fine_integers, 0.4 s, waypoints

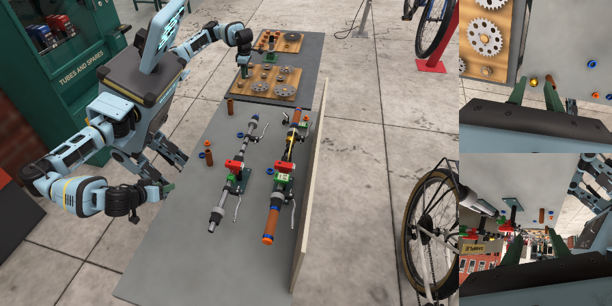R 357 -431 229, 17 78 -60, -97 1 -25, 52. L 427 380 220, 0 0 -100, 0 -100 0, 36. Base. Camera 802 -896 987, -26 65 -72, 95 31 -6
35741,-43113,22934,-16933,15187,5669,5192,42727,37975,22049,31377,-25,22,3592,0,0,0

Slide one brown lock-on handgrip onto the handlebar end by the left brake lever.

35749,-43166,22911,-16930,15186,5672,5191,42735,37925,22063,31386,-27,20,3592,0,2954,-18
